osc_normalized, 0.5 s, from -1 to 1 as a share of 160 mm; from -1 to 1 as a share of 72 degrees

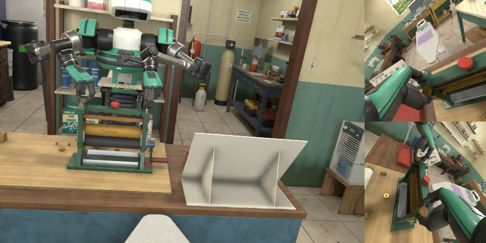R 546 -129 279, 1 -1 -100, 50 87 0, 20, tips 16 29 124, 24 65 125, 6 64 125, -10 43 56, -22 42 51. L 543 120 280, 1 -1 -100, -98 -21 -1, 20, tips 15 -29 124, 23 -64 125, 6 -65 125, -10 -43 56, -22 -42 51. Base. Camera 1789 88 630, -94 14 -31, 11 99 12

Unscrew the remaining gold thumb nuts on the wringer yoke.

[0.000, 0.000, -0.001, -0.001, 0.002, 0.245, 0.52, -0.001, -0.071, 0.018, 0.004, 0.037, 0.007, 0.000, 0.028, 0.006, 0.000, 0.000, 0.000, 0.000, 0.000, 0.000, 0.003, 0.000, 0.000, 0.001, 0.002, 0.241, 0.51, -0.012, 0.094, 0.021, 0.006, -0.040, 0.007, 0.000, -0.048, 0.014, 0.000, 0.000, 0.000, 0.000, 0.000, 0.000, 0.000, 0.000, 0.000]
